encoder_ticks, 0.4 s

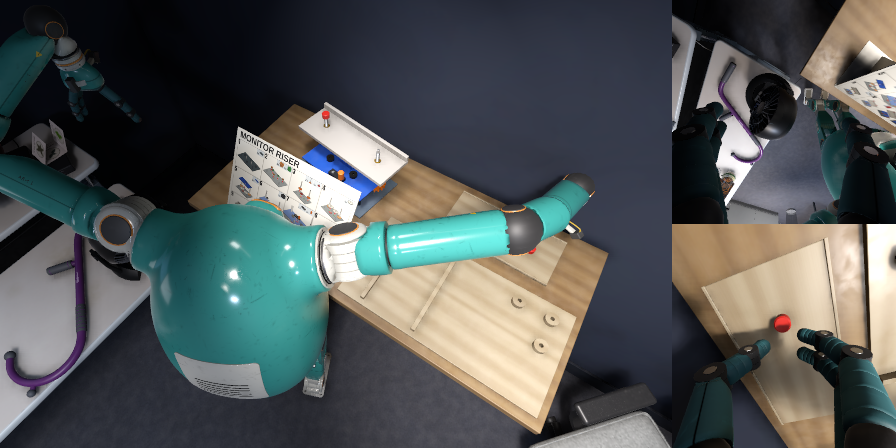R joints 68 107 -95 61 -52 66 4, 285 -747 912, 1 0 -100, -72 70 -1, 29, tips 0 -24 145, 12 22 147, -12 22 146. L joints 148 104 -103 104 -61 114 -59, 332 410 1217, -1 -1 -100, 0 -100 1, 126, tips 0 75 145, 12 -74 147, -12 -74 147. Torso joints 468. Base. Camera -338 -286 1876, 53 10 -84, 13 -99 -3
2819,3269,965,2742,1451,2802,2099,29,0,-24,145,12,22,147,-12,22,146,3729,3232,880,3227,1354,3347,1382,126,0,75,145,12,-74,147,-12,-74,147,468,0,0,2048

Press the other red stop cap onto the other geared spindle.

2801,3253,956,2711,1473,2791,2077,29,0,-24,145,12,22,147,-12,21,146,3729,3232,880,3227,1354,3348,1382,126,0,75,145,12,-74,147,-12,-74,147,468,0,0,2048
